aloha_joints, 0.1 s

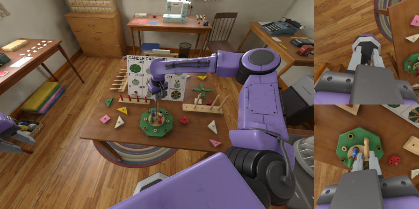R joints 116 43 58 100 -49 -88 68, 518 -200 923, 1 0 -100, 12 -99 1, 16. L joints 131 78 69 120 61 128 -154, 402 329 1050, 0 0 -100, 50 -87 0, 27. Torso joints 716. Base. Camera 119 -29 1424, 56 -24 -79, -39 -92 0
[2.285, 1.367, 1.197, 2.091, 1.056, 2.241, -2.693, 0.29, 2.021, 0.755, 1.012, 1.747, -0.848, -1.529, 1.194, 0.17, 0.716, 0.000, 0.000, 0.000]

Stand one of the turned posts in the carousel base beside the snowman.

[2.285, 1.368, 1.197, 2.092, 1.056, 2.242, -2.693, 0.29, 2.010, 0.752, 1.007, 1.747, -0.864, -1.512, 1.191, 0.09, 0.716, 0.000, 0.000, 0.000]
